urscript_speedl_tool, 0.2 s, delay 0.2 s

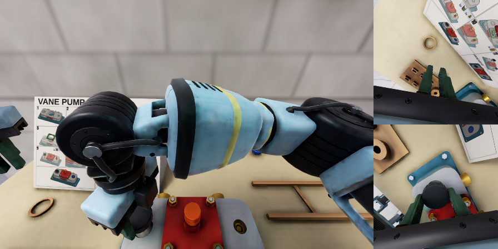R -95 292 136, 0 100 0, 32 0 95, 51. L -386 225 206, 0 100 1, 87 0 50, 14. Base. Camera 410, 0 51 86, 100 0 0

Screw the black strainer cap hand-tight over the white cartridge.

speedl(in_tool([-0.005, -0.005, 0.072, 0.00, 0.00, 0.00]), a=5) # right
rq_move(161) # right
speedl(in_tool([0.000, 0.000, 0.000, 0.00, 0.00, 0.00]), a=5) # left
rq_move(223) # left
set_base([0.000, 0.000, 0.00])
